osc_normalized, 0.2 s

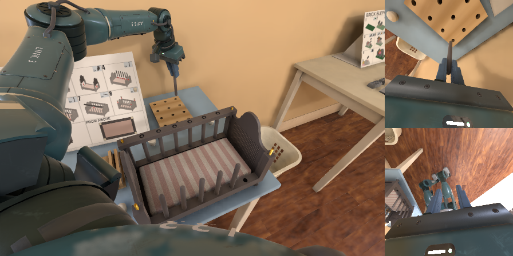R 409 -327 300, -24 6 -97, -25 -97 0, 35. L 594 499 159, 26 0 -97, -1 100 0, 11. Base. Head 36 45. Camera 95 48 512, 57 42 -71, 59 -81 0

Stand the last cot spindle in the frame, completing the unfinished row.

[0.000, 0.000, 0.000, 0.000, 0.000, 0.000, 0.37, -0.101, -0.209, 0.141, 0.000, 0.000, 0.000, 1.00, 0.000, 0.000, 0.000, 0.000, 0.000]
